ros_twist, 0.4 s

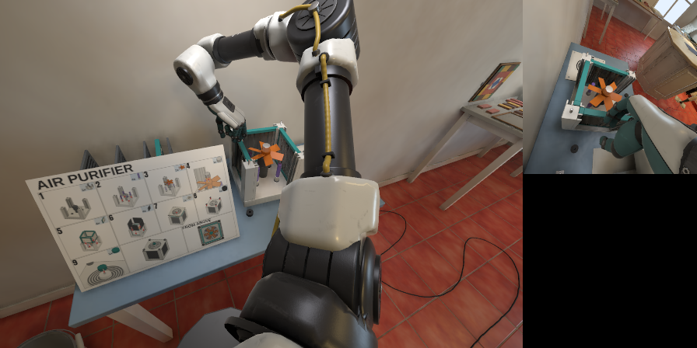R 381 -540 234, 19 -3 -98, -90 -41 -16, 23, tips 15 28 125, 24 66 125, 6 66 125, -10 40 66, -21 39 60. Base. Head -64 42. Camera 76 -81 610, 26 -66 -70, -89 -44 9

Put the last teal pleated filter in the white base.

twist: {linear: {x: 0.057, y: 0.025, z: -0.005}, angular: {x: 0.10, y: -0.23, z: -0.68}}
gripper: {position: 0.023}
thumb: {thumb_x: 0.000, thumb_y: 0.000, thumb_z: 0.000}
index: {index_x: 0.000, index_y: 0.000, index_z: 0.000}
middle: {middle_x: 0.000, middle_y: 0.000, middle_z: 0.000}
ring: {ring_x: 0.000, ring_y: 0.000, ring_z: 0.000}
little: {little_x: 0.000, little_y: 0.000, little_z: 0.000}
cmd_vel: {linear: {x: 0.000, y: 0.000}, angular: {z: 0.000}}
head: {pan: 0.00, tilt: 0.00}
